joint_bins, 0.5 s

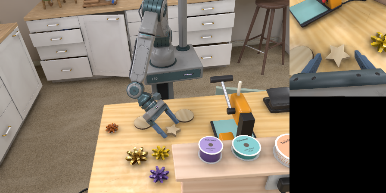R joints 8 42 -16 108 87 54 40, 626 -46 19, 48 57 -67, 77 -64 1, 90. Torso joints 499. Camera 1416 -138 801, -80 0 -60, 8 99 -10

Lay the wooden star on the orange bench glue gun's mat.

128 128 128 128 128 128 128 142 128
